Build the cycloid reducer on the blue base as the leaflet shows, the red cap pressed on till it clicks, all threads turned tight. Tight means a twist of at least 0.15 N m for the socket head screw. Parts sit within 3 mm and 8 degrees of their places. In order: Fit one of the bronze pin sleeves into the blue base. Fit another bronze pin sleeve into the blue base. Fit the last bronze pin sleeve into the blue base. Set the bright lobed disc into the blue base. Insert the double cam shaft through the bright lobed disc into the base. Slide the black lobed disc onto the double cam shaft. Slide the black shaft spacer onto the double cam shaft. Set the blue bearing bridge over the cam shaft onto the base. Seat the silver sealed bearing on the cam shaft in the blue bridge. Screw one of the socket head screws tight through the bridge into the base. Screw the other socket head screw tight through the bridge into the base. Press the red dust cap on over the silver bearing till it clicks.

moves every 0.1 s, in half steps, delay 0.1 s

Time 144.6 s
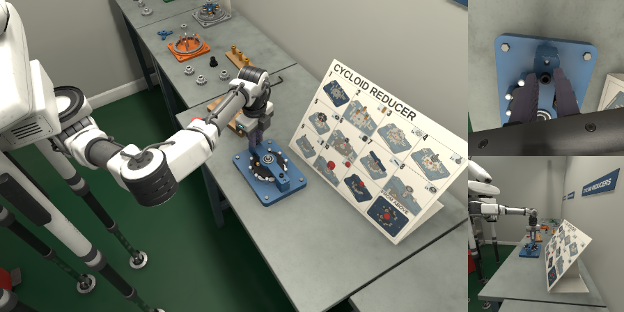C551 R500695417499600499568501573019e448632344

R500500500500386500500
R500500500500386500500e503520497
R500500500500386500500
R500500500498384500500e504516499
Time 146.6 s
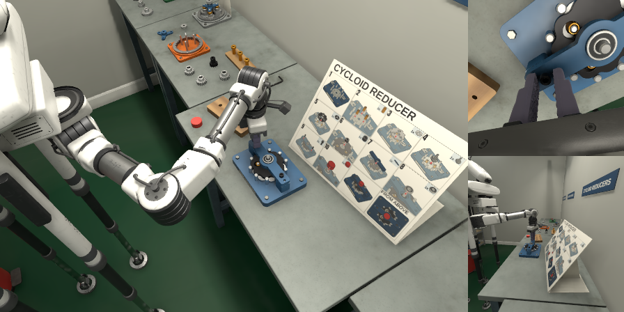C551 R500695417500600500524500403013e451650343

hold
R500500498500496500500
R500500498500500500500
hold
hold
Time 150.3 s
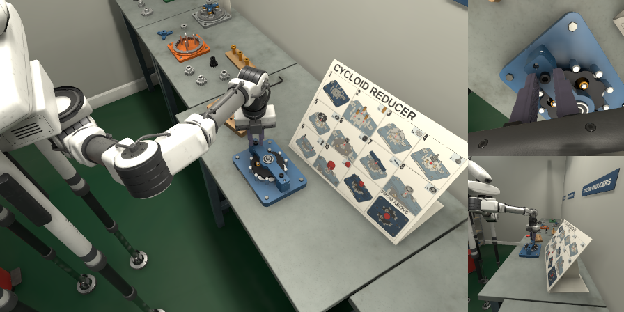C551 R500695417500600500600500503019e446626346

R500500500500454500500
R500500500500414500500e508522498
R500502500498390500500
R500500500500386500500e507526496
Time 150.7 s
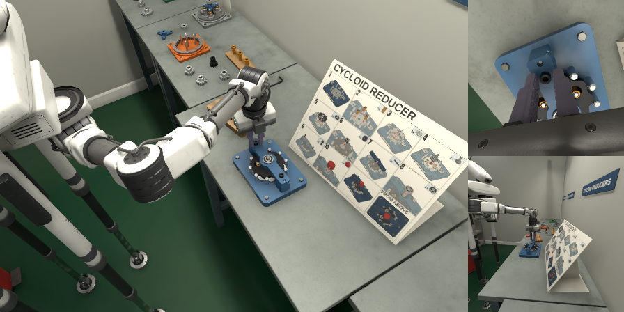C551 R500695417500600500591500541019e447628345

R498500500500384502500
R500500500500384500500e505524497
R500500500500384500500
R500500500500386500500e503520497
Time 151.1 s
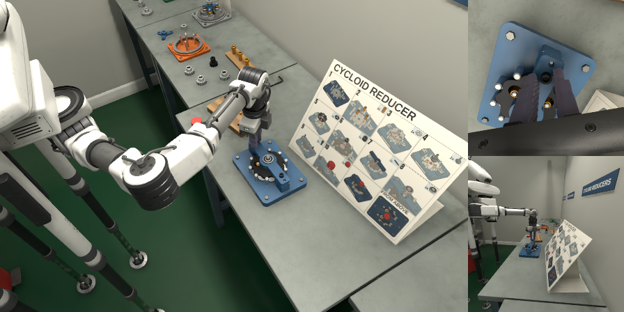C551 R500695417500600500533500594019e448634344

R500500500500386500500
R500500500500386500500e504518499
R500502500498384500500
R500500500500384500500e504514501
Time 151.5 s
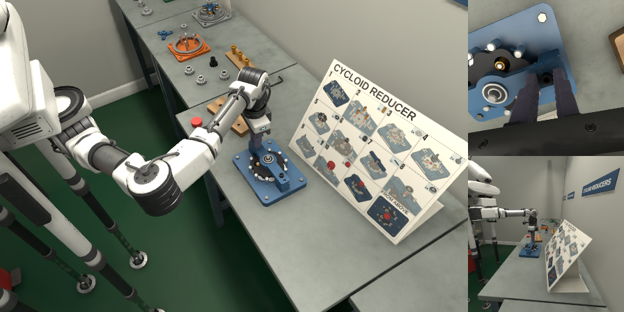C551 R500695417499600500456500590019e449639343

R500500500500384500500
R500500500500386500500
R500502500500386500500e502518498
R500500500500386500500
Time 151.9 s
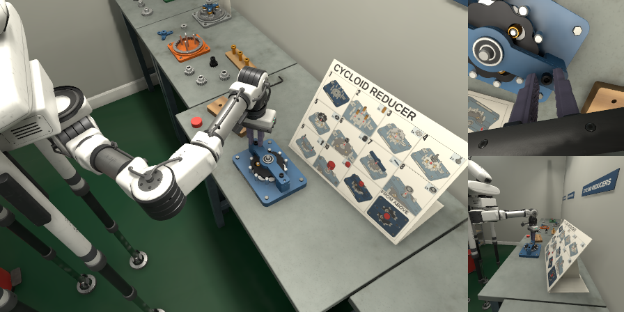C551 R500695417500600500408500539019e449643343

R500500500500384500500e502514500
R500500500500384500500
R500500500500384500500e502508502
R500500500500386500500
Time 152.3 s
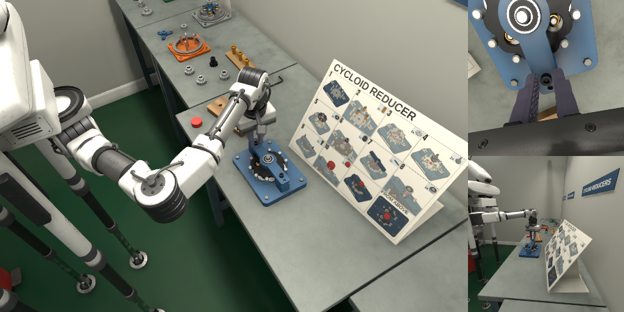C551 R500695417500600500412499452019e450646343

R500500500500386500500
R500500500500384500500e502512502
R500500500500384500500
R500500500500384500481e500508498
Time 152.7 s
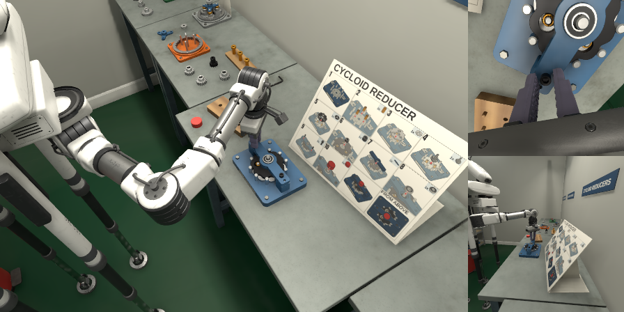C551 R500695417499600500474499403019e450649343

R500500502500386500500
R500500500500392500500e500508498
R500500500500430500500
R500500500500470500500
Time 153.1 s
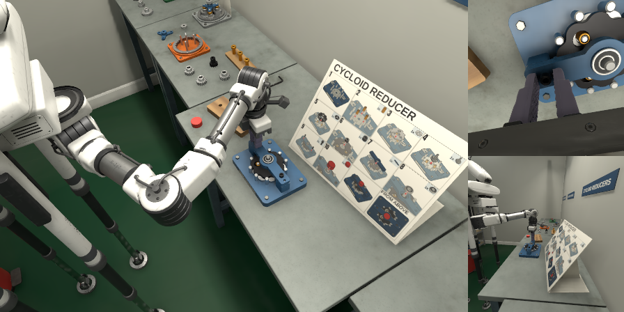C551 R500695417499600500548500412013e451651343

hold
hold
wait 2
R500500498500546500500
R500500498500590500500e498490498
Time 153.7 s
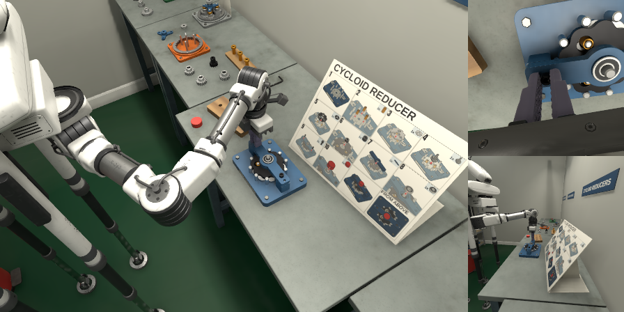C551 R500695417499600500553500415012e451651343

R500500500500614500500
R500500500500616500500e498486498
R500500500500616500500
R500500500500614500500e498482500
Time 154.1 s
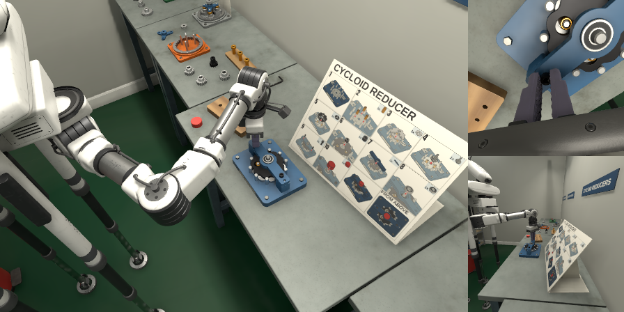C551 R500695417500600500486500401012e450649343

R500500500500614500500
R500500500500616500500
R500500500500616500500e498484500
R502500500500616500500
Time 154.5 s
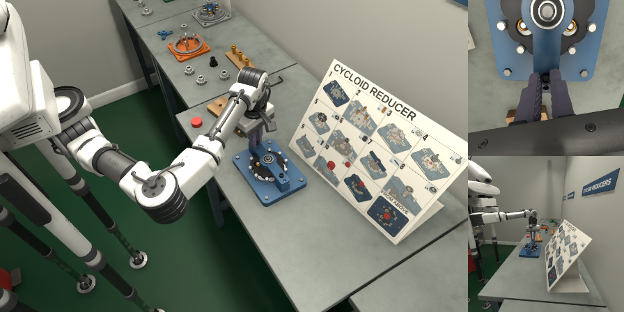C551 R500695417500600500419500441012e450647343

R502500500500614500500e498484500
R502500500500614500500
R502500500500616500500e496480499
R502500500500616500500
